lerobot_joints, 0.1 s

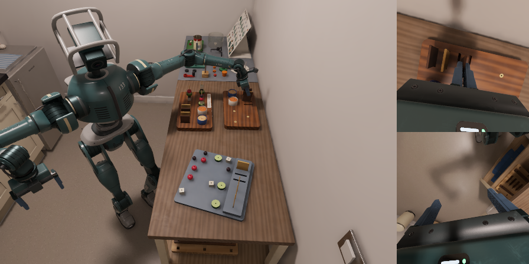R joints 146 87 -124 115 102 -109 29, 333 -417 233, 0 0 -100, 0 100 0, 110. L joints 111 96 -114 63 -95 63 13, 342 774 98, 29 27 -92, 69 -72 0, 5. Torso joints 396. Base. Camera 1053 -351 1011, -52 50 -70, 69 72 0
{"right_j1.pos": 145.9, "right_j2.pos": 87.3, "right_j3.pos": -124.0, "right_j4.pos": 115.3, "right_j5.pos": 101.9, "right_j6.pos": -108.7, "right_j7.pos": 29.2, "right_grip.pos": 100, "left_j1.pos": 111.0, "left_j2.pos": 95.8, "left_j3.pos": -114.2, "left_j4.pos": 62.8, "left_j5.pos": -95.3, "left_j6.pos": 63.4, "left_j7.pos": 12.7, "left_grip.pos": 4, "t1.pos": 396.2, "forward.pos": 0.0, "left.pos": 0.0, "turn_left.pos": 0.0}

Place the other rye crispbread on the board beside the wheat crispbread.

{"right_j1.pos": 145.9, "right_j2.pos": 87.3, "right_j3.pos": -124.0, "right_j4.pos": 115.3, "right_j5.pos": 101.9, "right_j6.pos": -108.7, "right_j7.pos": 29.2, "right_grip.pos": 100, "left_j1.pos": 110.2, "left_j2.pos": 94.3, "left_j3.pos": -115.3, "left_j4.pos": 59.1, "left_j5.pos": -92.6, "left_j6.pos": 61.7, "left_j7.pos": 10.1, "left_grip.pos": 6, "t1.pos": 396.1, "forward.pos": 0.0, "left.pos": 0.0, "turn_left.pos": 0.0}
